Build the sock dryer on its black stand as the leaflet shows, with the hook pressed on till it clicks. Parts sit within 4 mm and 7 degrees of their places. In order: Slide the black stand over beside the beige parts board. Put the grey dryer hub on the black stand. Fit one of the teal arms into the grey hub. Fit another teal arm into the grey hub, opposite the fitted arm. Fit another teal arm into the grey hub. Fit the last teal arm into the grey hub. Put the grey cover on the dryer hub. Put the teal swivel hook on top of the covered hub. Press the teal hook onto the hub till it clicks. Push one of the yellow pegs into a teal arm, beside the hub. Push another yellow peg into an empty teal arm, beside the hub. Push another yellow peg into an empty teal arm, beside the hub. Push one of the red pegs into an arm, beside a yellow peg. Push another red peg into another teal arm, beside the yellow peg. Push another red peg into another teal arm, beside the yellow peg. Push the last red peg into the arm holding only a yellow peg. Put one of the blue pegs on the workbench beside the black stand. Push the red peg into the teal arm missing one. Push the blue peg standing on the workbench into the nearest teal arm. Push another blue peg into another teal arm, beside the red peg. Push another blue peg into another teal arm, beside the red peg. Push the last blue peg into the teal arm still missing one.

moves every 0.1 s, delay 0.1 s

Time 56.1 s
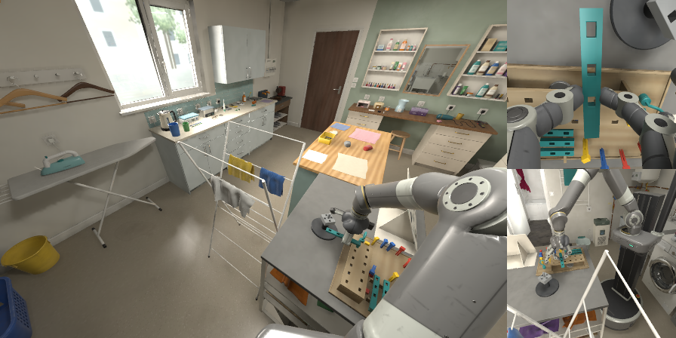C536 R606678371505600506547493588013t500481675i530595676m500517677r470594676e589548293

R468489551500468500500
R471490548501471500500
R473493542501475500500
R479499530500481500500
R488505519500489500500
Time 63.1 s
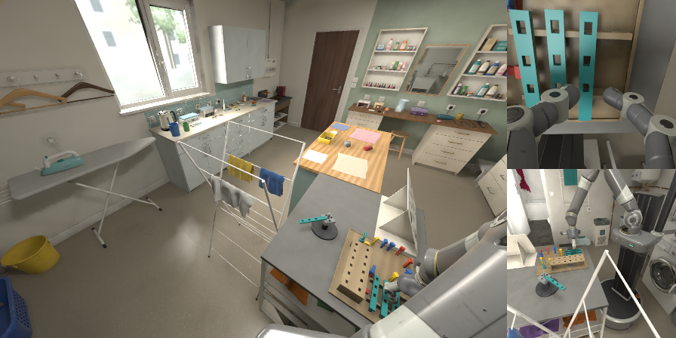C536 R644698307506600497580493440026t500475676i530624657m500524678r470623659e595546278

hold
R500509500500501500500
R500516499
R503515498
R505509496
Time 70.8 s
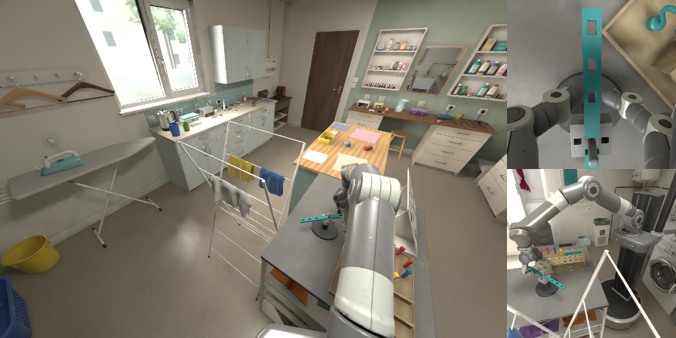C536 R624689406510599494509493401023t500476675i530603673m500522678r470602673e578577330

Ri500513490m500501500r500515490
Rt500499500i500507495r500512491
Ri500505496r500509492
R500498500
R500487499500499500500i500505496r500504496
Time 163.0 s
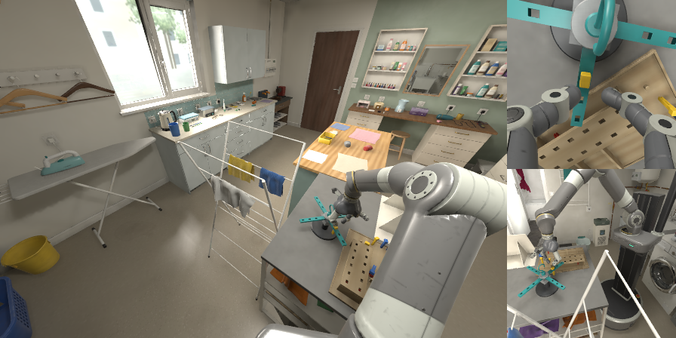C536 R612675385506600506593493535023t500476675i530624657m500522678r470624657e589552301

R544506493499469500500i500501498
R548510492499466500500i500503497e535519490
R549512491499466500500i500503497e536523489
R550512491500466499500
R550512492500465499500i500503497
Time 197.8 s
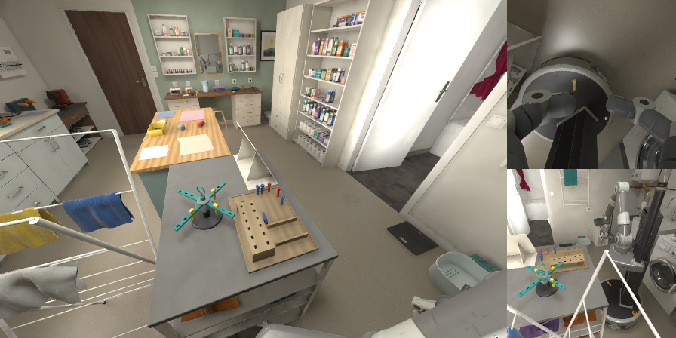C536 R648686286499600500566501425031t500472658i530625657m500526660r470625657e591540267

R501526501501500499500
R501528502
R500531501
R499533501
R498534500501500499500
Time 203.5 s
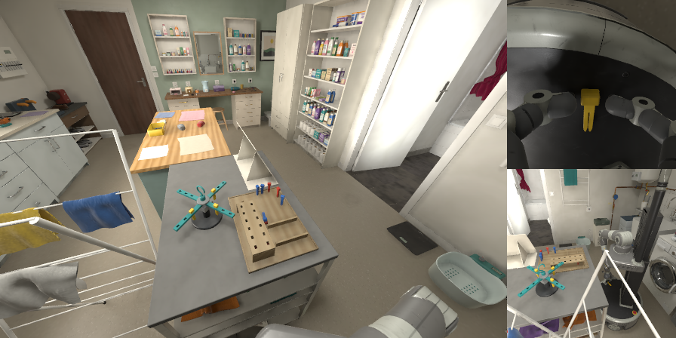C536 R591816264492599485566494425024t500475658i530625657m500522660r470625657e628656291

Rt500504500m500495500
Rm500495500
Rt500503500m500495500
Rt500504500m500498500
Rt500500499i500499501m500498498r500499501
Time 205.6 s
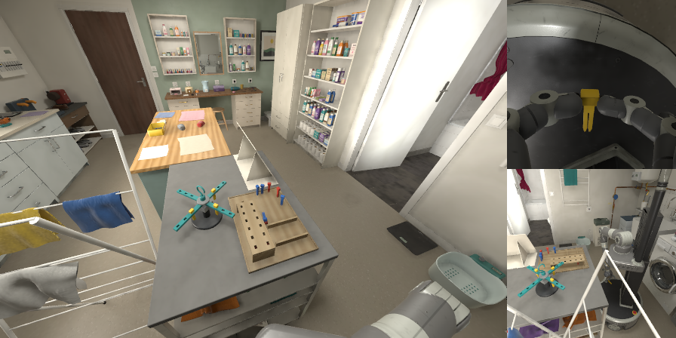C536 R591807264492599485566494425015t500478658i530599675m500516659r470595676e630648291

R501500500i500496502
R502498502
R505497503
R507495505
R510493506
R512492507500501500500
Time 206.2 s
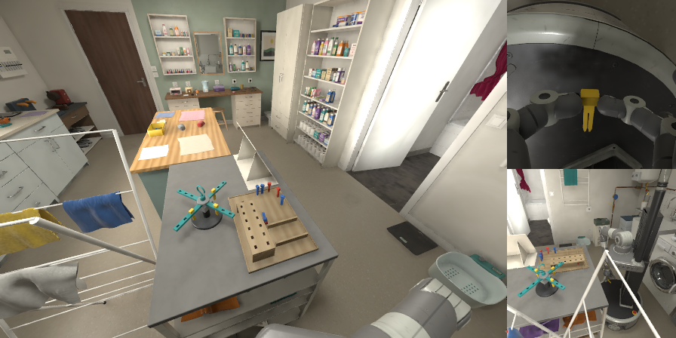C536 R594805266492599485566494425015t500478658i530597676m500516659r470595676e630644293

R514490508
R516488510
R518486511500500501500
R520483512
R522481513
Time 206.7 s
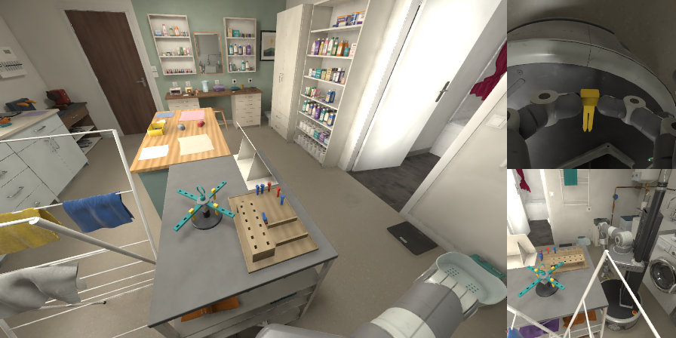C536 R604797272491599486565494424015t500478658i530597676m500516659r470595676e631634296

R523479513
R524477513
R525475513501500501500
R526472512
R526469511
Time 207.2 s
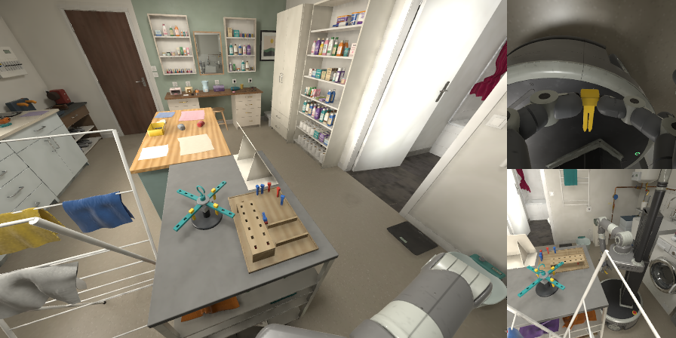C536 R617784279491599486565496424015t500478658i530597676m500516659r470595676e630618298

R525467512
R525465510
R525464509500499501500e494465496
R524462508
R523460506
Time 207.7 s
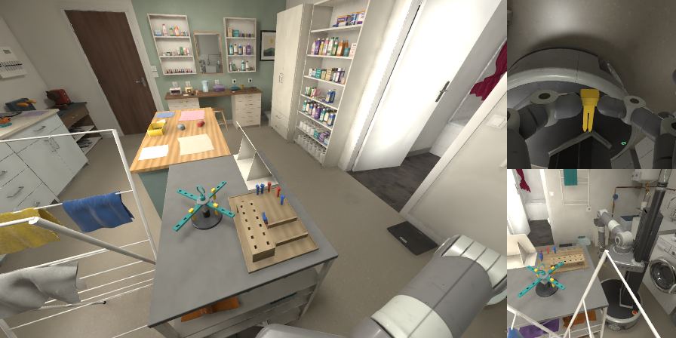C536 R631764284490599487566496425015t500478658i530597676m500516659r470595676e626597298

R522458506500499501500
R521458504e491464487
R519458502
R517457501500500501500
R515456500500499501500e488467483
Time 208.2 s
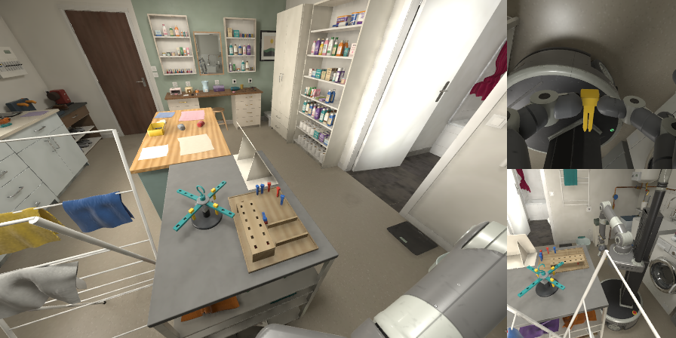C536 R643737286490599487567497425015t500478658i530597676m500516659r470595676e620577292

R514456498e488468480
R513457497500500501500
R510458497
R508459496500500501500e485474481
R507460494
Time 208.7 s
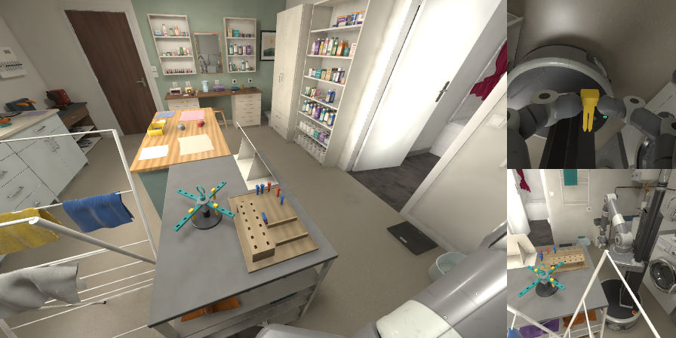C536 R648716285489599487567498426015t500478658i530597676m500516659r470595676e611560281

R506461494501500502500
R504463494e484480483
R503465494e484481484
R501467494e484483486
R500469494e484485488
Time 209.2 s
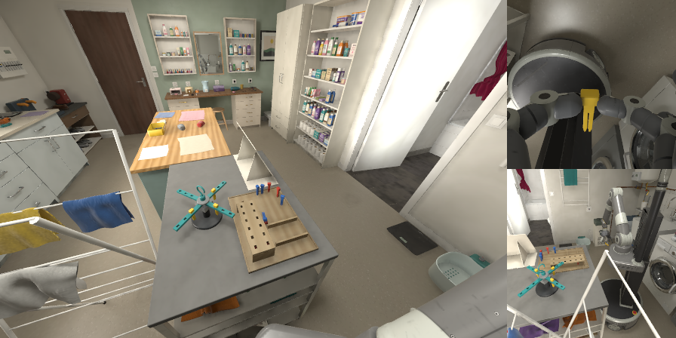C536 R650695281488599488567499426015t500478658i530597676m500516659r470595676e601548272

R500472493e484487490
R500474494500501501500e486489491
R499477495e487490492
R499479495e488491493
R498482496
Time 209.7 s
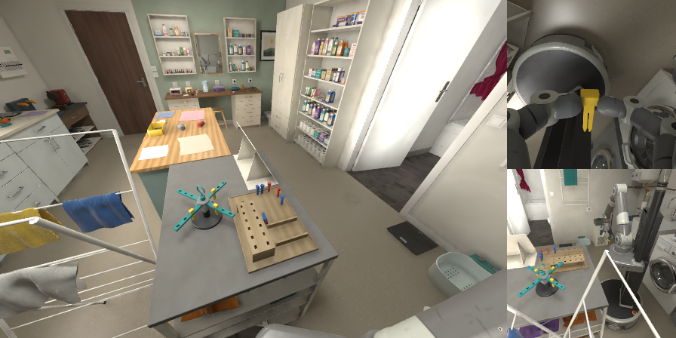C536 R650681278488599489566500425015t500478658i530597676m500516659r470595676e592541267

R499486496
R499489497500501501500
R499492498
R499494498
hold
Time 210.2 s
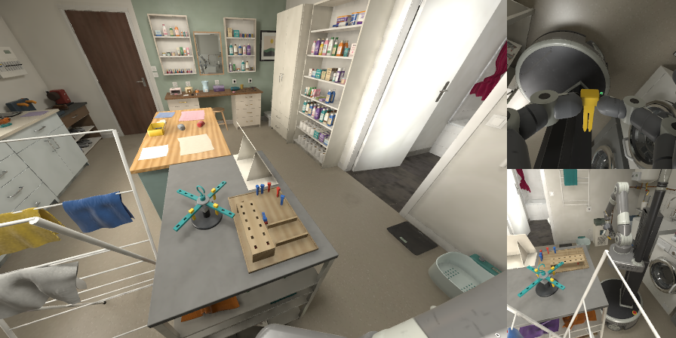C536 R649675276487599489566500424015t500478658i530597676m500516659r470595676e589539265

hold
hold
R500499500
R500495500e500495499
R500489500e501489499
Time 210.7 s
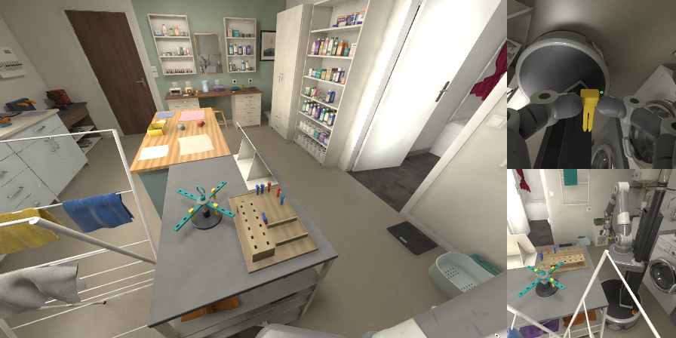C536 R649675276487598489566500425015t500478658i530597676m500516659r470595676e589539265

R500484500e501484500
R500480500e500481500
R500476501t500505497i500498500m500493498e498479499
R500475500e497479499
R500478500e499480500
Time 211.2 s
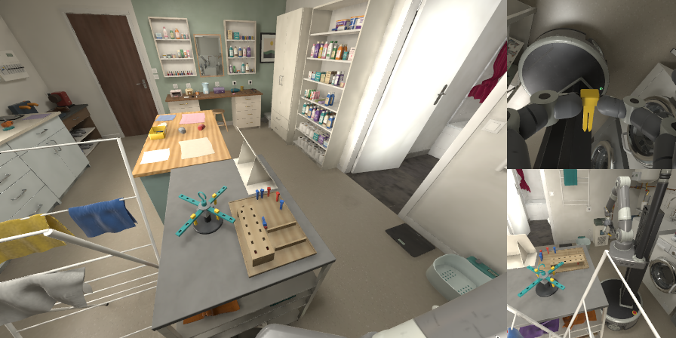C536 R649673276487598489566500424015t500479657i530595676m500516660r470595676e588538265

R500480500e500480501
R500480500e500480500
R500482500e501481500
R500481500e501481500
R500481500e501480500
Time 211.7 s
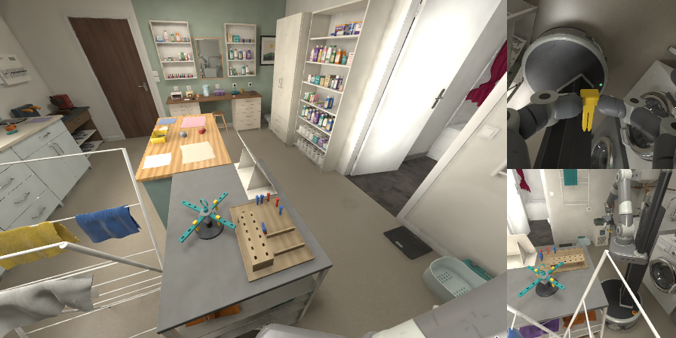C536 R649673276487598489566500424015t500479657i530595676m500516661r470595676e588538265

R500480500e500479500
R499480500e500480500
R500480500e500480500
R500480500e500480500
R500480500e500480500
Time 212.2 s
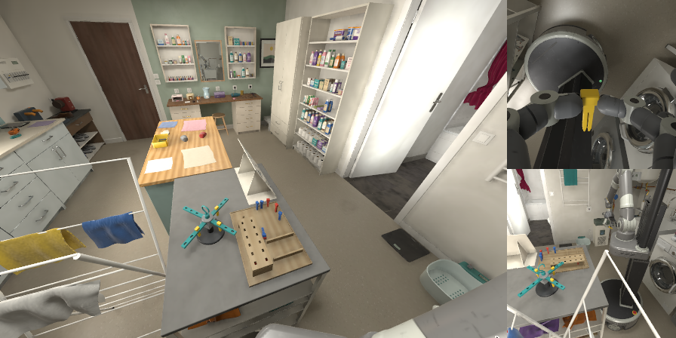C536 R649673276487598489566500424015t500479657i530595676m500516661r470595676e588538265

R500480500e500480500
R500479500e500480500
R500480500e500480500
R500481500e500480500
R500483500e502481501
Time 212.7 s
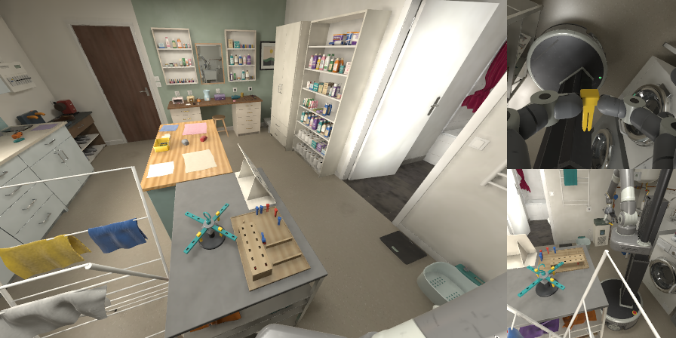C536 R649673276487599489566500424015t500479657i530595676m500516661r470595676e588539265

R500487500e504483501
R500493500e503489501
Re501497500
hold
Rt500504499m500492496
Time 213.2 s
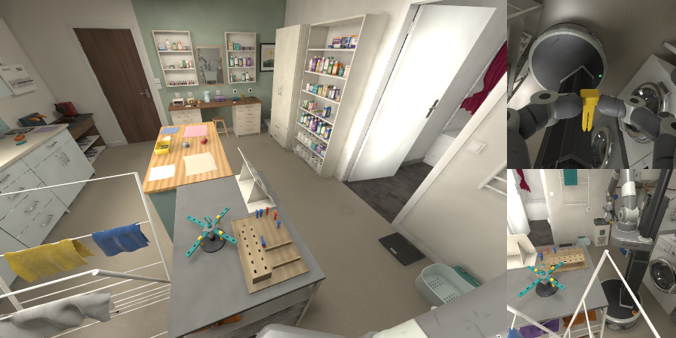C536 R649675276487598489566500424015t500479657i530595676m500516661r470595676e589539265

hold
hold
R497488502500492500500
R492477504501485499500t500503498m500493496
R481477510501480499500t500504498m500494497
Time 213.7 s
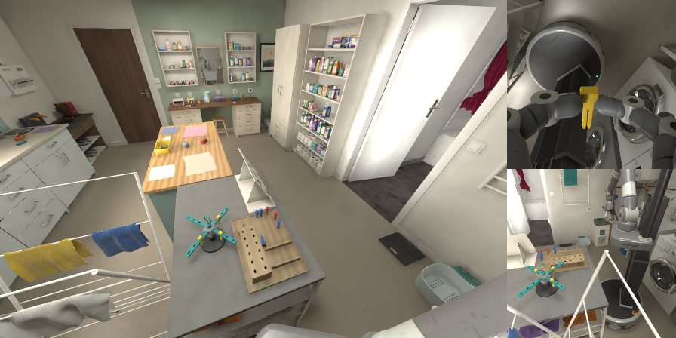C536 R648670277489599488574500433013t500479658i530595676m500515660r470595676e584536264

R470485517501475499500
R460495525501470499500t500504499m500495498
R451503529502466500500i500501500r500501499
R448506530502464500500
R448506531503464500500i500502499r500502499
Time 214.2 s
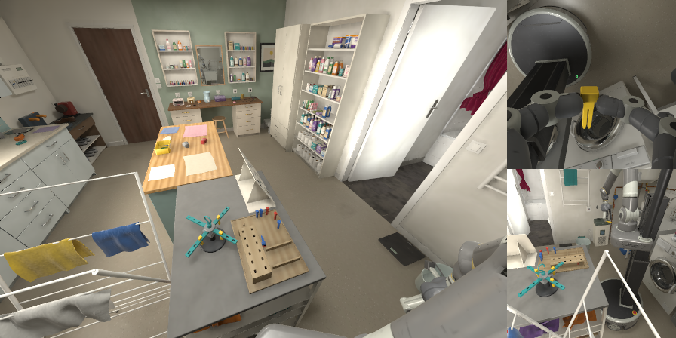C536 R625668291499599487599499486013t500479658i530596676m500515660r470595676e566530263

R448506531503464501500
R448506530503464501500i500502499r500502499
R448506531503463502500i500502499r500502499
R448506531502464502500
R449507531502464502500
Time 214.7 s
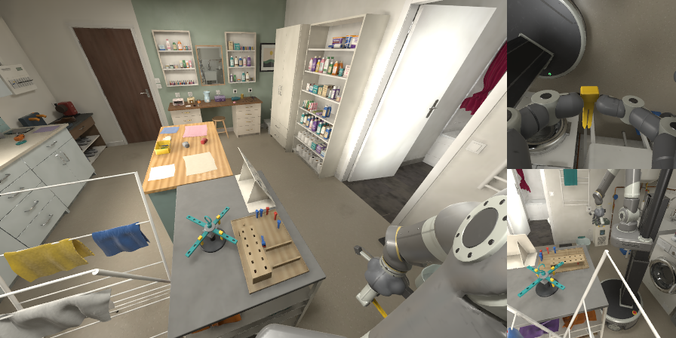C536 R593672310506600493579499561013t500479658i530598674m500515660r470598675e552528262

R449506531503464503500i500501500r500501499
R449506531502464504500
R449506531502464504500
R448507530502463504500
R446507526501464504500
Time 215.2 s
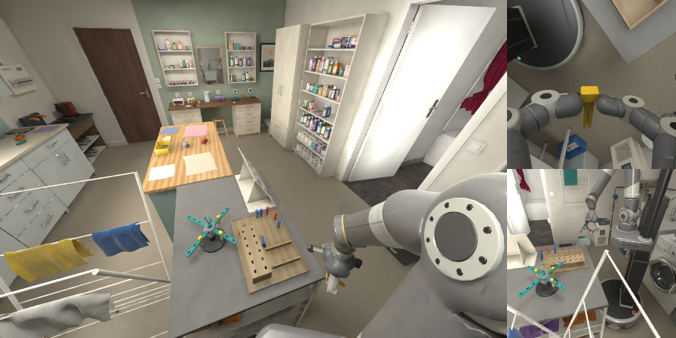C536 R567675325504600499526500596013t500479658i530599674m500515660r470599674e550528266

R444507521501467505500e509503517
R442507517501471508500
R441507511500483514500
R440507506498495520500
R440507501498500523500
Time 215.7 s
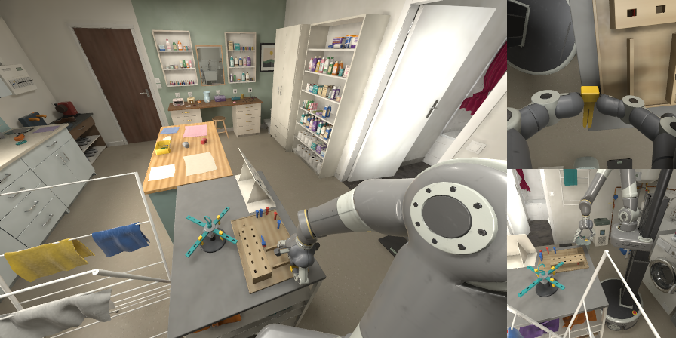C536 R534679332486599497484500599013t500480658i530599674m500515660r470599674e557531277

R441508496498501524500e537515525
R441508492497501523500e546521530
R442507491497501523500e548527534
R447506492498501521500
R453505493498502519500
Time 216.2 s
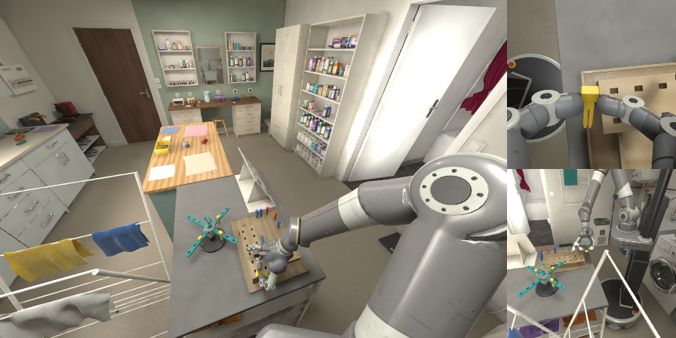C536 R499683326446584492483499599012t500480658i530599674m500515660r470599674e576542293

R457505493498502518500
R460505494498501516500
R462505494498501515500
R462505494498501515500
R464505494498501514500
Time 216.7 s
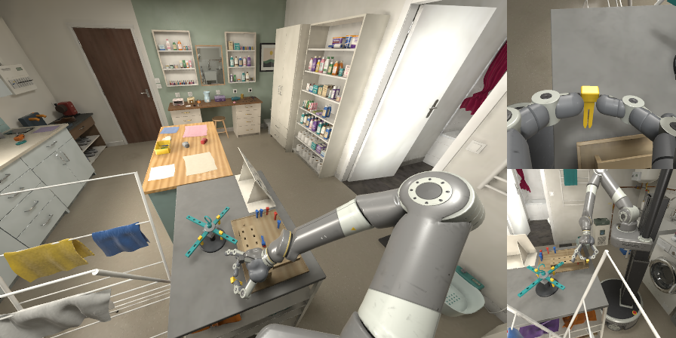C536 R478686322427567489483498599012t500480658i530599674m500515660r470599674e596568313

R465505495498502513500
R465505495498502513500
R465505495498501514500
R465505495497501513500
R465506495497501513500
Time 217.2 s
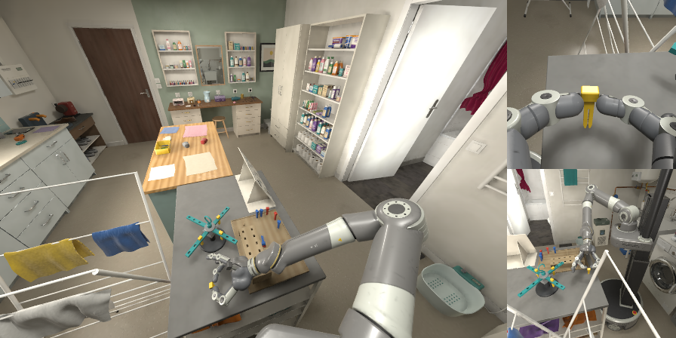C536 R456688318412545487484497599013t500480658i530599674m500515660r470599674e603605327

R465506494498501513500
R465506494498501513500
R465507494498501513500
R470510496498501511500
R478514497498501507500
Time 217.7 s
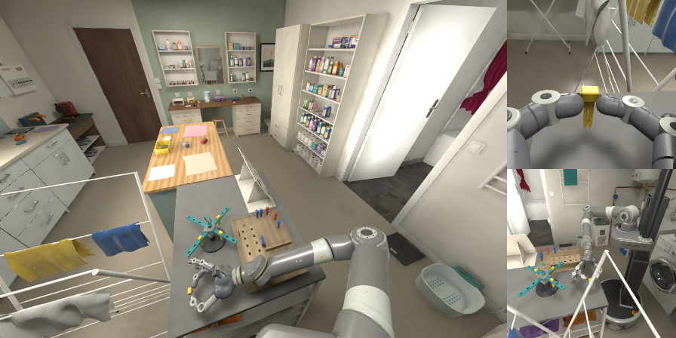C536 R438692314404524486484496599013t500480658i530599674m500515660r470599674e599644330

R488518499498501504500
R496521500
R500520500
R500517501
R500512501
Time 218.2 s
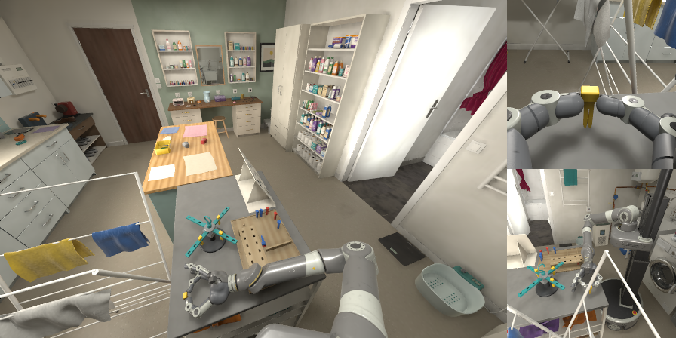C536 R435701314403522486485497599013t500480658i530599674m500515660r470599674e597657328

hold
hold
R500500500500500499500
R500501500500499495500
R500502500500498492500
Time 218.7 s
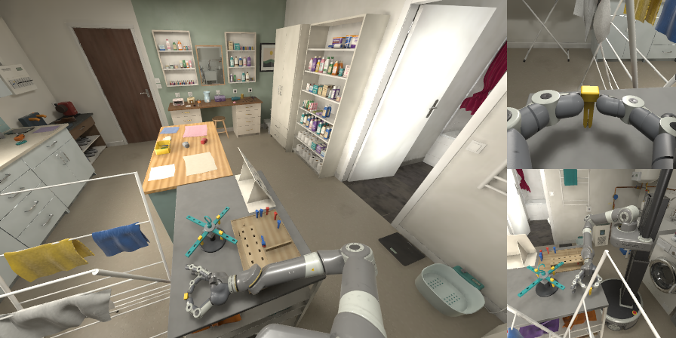C536 R436702314404525485484498599013t500480658i530599674m500515660r470599674e596655329

R499502500499497492500
R499502500499497493500
R500503500
R500503500
hold
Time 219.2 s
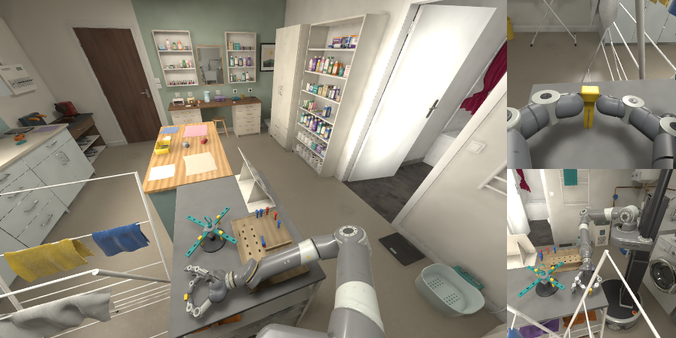C536 R435704314408534482481500598012t500480658i530599674m500515660r470599674e590643336

R500501500t500502499m500496498r500501500
Rt500501499m500499499r500501500
Rt500499500m500501500r500499500
Rt500498500m500502500r500499500
Rt500496500m500504500
Rt500493500i500511493m500509500r500511494
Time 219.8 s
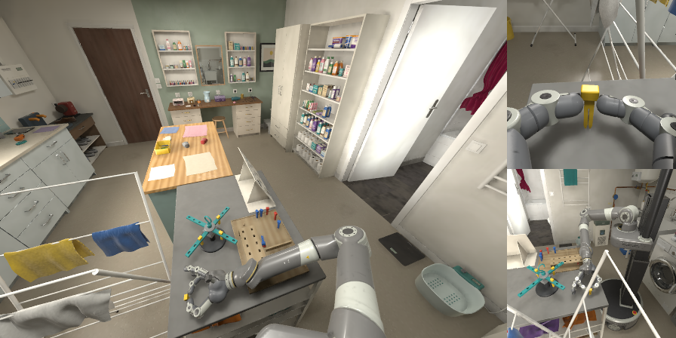C536 R435704314408534482481500598015t500478658i530599674m500516660r470599674e590644336

Rt500495500i500516490m500508500r500514492
Ri500516490r500519488
Ri500513491r500515489
Ri500510492r500511492
Ri500507494r500506495
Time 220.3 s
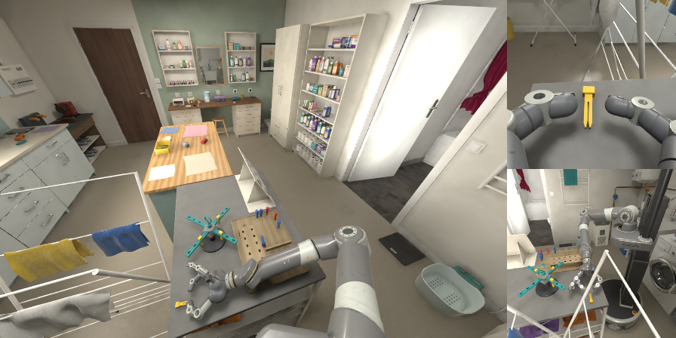C536 R435704314408534482481500598029t500473658i530619662m500525660r470620661e590644336

hold
Ri500502498r500501499
hold
hold
R510498501
R519496503
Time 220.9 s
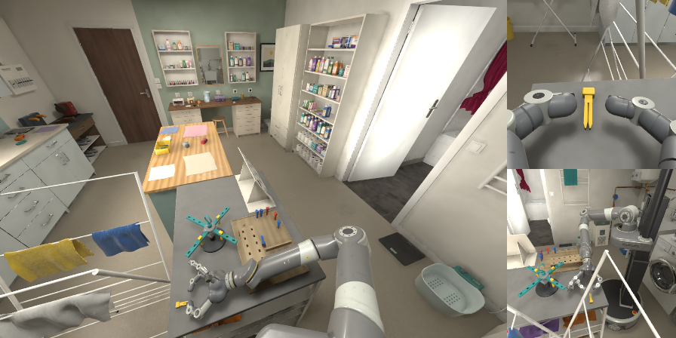C536 R439704315408534482481501598029t500473658i530624657m500525660r470625657e592643335

R523494505
R523494505
R519495503
R514497502
R507499502
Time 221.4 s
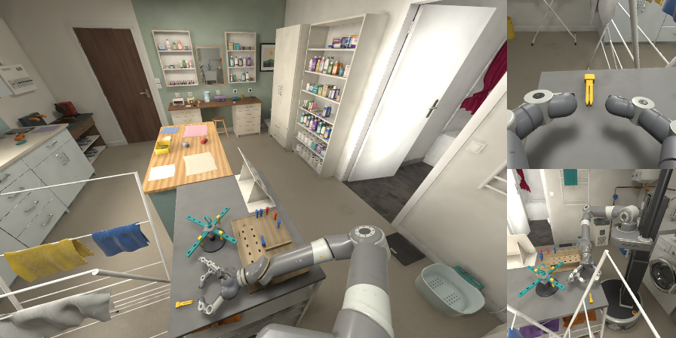C536 R448701317408534482481500598029t500473658i530624657m500525660r470625657e601636331

hold
R500500500
hold
R499500499501500499500
R493501495502500494500
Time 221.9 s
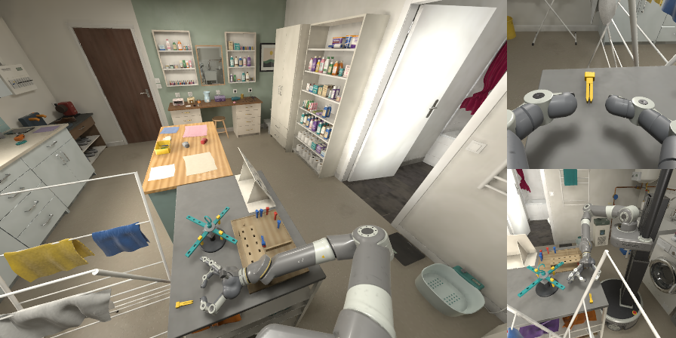C536 R448701317408534482481500598029t500473658i530624657m500525660r470625657e601635331

R487502490503500488500
R482502486504501483500
R479503486505501480500
R476505488506500479500e423441524
R475506491506500479500e420444514
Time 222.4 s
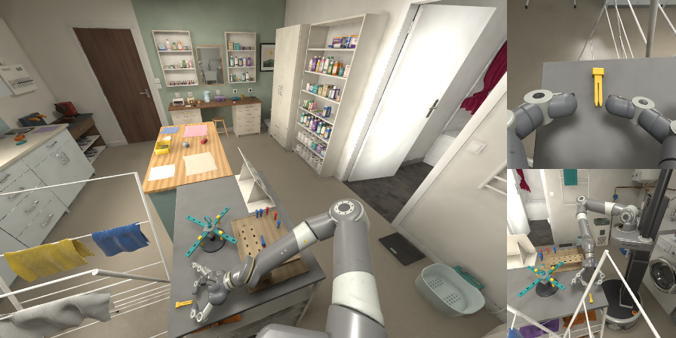C536 R439704310423562486482498598029t500473658i530624657m500525660r470625657e573610345

R477507495506501480500e419445504
R477507499505501481500e422447494
R478507502505500483500e426452485
R480506503505500484500e432458478
R483505502504500485500e437463473
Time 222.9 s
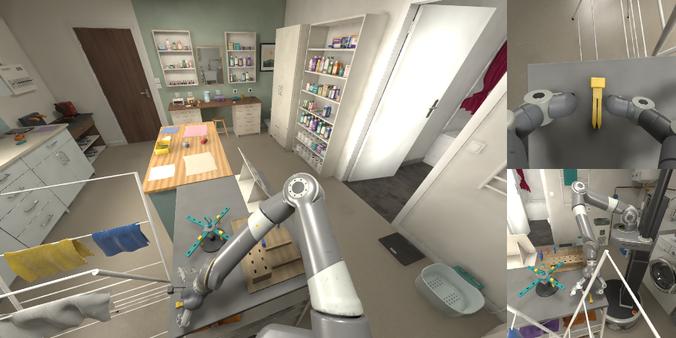C536 R427709310448585494481496598029t500473658i530624657m500525660r470625657e532584340

R487505501503500488500e447470473
R490502502502501492500e462478477
Re481488486
R500500501501500499500
hold
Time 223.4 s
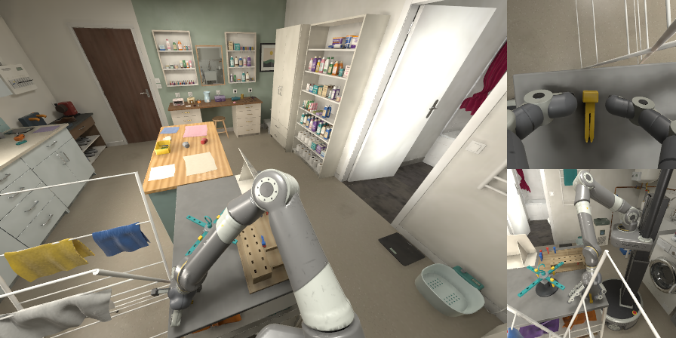C536 R423710311460591497481495598029t500473658i530624657m500525660r470624657e515574331

hold
R500507500
R500512501
R500513502
R499511501
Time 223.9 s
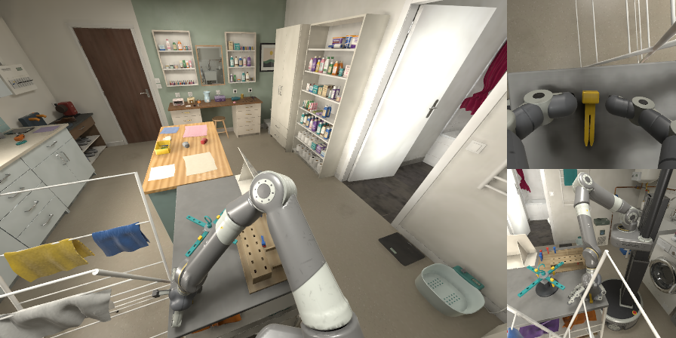C536 R423715311460591497481495598029t500473658i530624657m500525660r470624657e514578332

R499509500
R499507500
R500504500
hold
hold
Rt500504501m500495500
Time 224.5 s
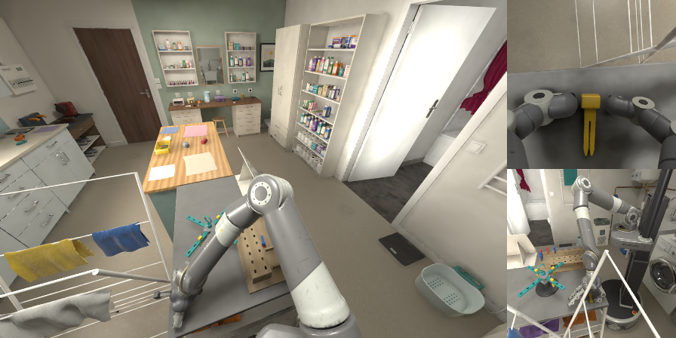C536 R422717311460591497481495598029t500473657i530624657m500525660r470625657e513580334

hold
Rm500495500
Rt500503500m500495499
Rt500503500m500495500
Rt500503500m500495500
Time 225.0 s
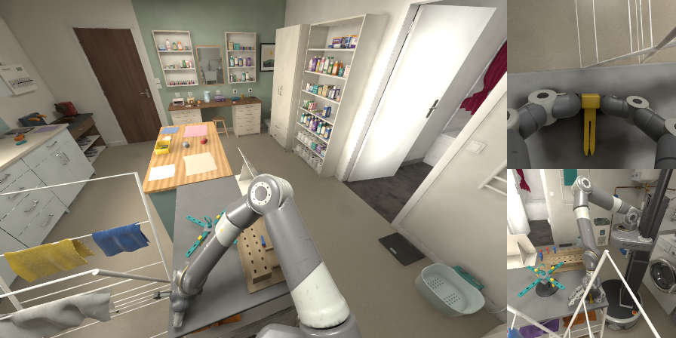C536 R422717311460591497481495598018t500477658i530624657m500518660r470625657e513580334

Rt500499500m500498499
Rt500501499i500497503m500496497r500496504
Rt500503498i500493505m500493496r500493506
Ri500492506r500493506
R500500500t500505498i500492506m500493497r500493506
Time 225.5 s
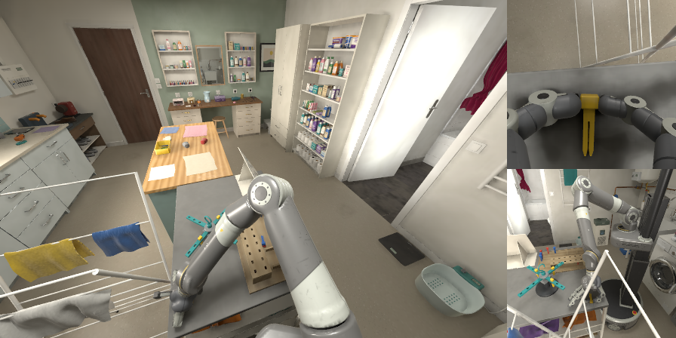C536 R422717312460591498481494598016t500477657i530618662m500516659r470623659e513580334

R500498499i500492505r500492506
R500496499i500492505m500493497
R500493498i500492505r500492506
R502489499i500494504r500492506
R506484501t500504499i500494504m500494498r500492505e510486495
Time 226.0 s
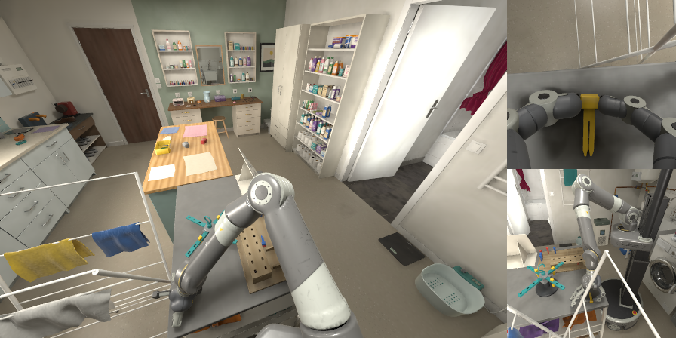C536 R423714311460591498481494598015t500478657i530607669m500516660r470613666e513577332

R513480502t500502500i500495503m500496499r500492505e516482494
R520480502m500497499r500493504e521479493
R521483501i500499501m500496498e520482494
R517489500t500503499m500495498
R510494499i500499501m500494497r500497502
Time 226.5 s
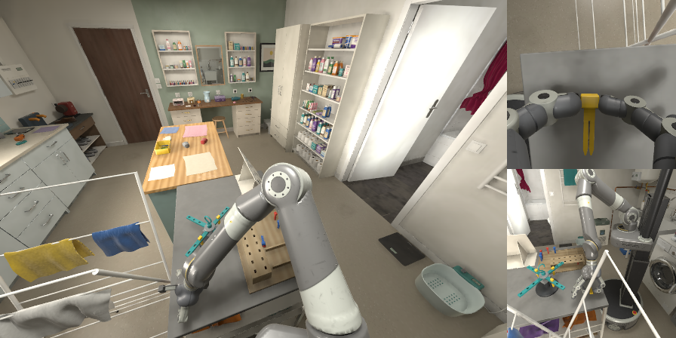C536 R431705312459591498481494598016t500477658i530603672m500517660r470604672e523567329

R504498500i500497502m500495498r500496502
Rt500502499i500500501m500496498r500499500
Ri500503499r500502498
Ri500504498r500505497
R505495498i500503498
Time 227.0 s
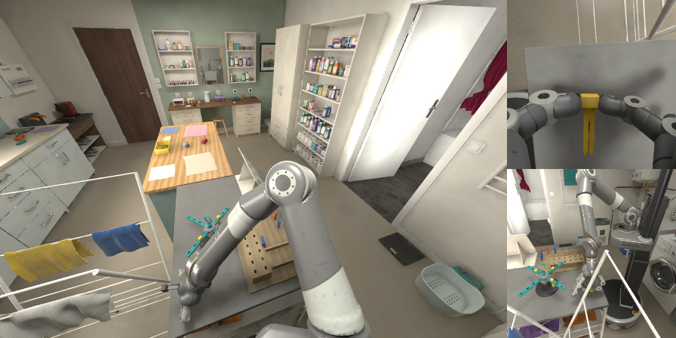C536 R432704312460591497481495598016t500477658i530604672m500517660r470603672e524566328

R512487495
R519478492
R524470490i500502499r500502499
R525465492i500501499e538477483
R523463496t500503499i500499500m500495498r500499501
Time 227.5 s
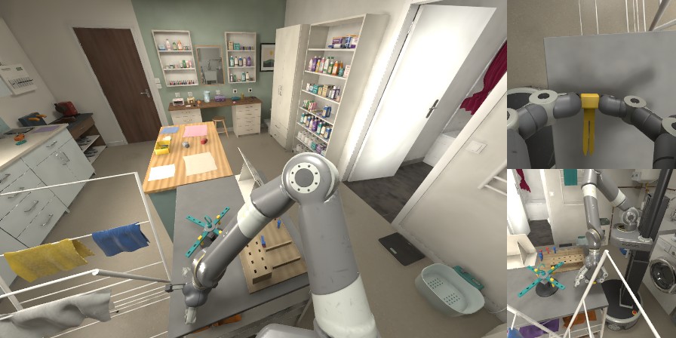C536 R443690308459591498482494598016t500477658i530607670m500517660r470607670e537554320

R520463499i500497502m500494497r500496502
R517465501t500504499i500493504r500493504
R513471501t500504498i500493504m500493496r500492504
R509480501t500505498m500492496r500493503
R504489501i500496502r500495502
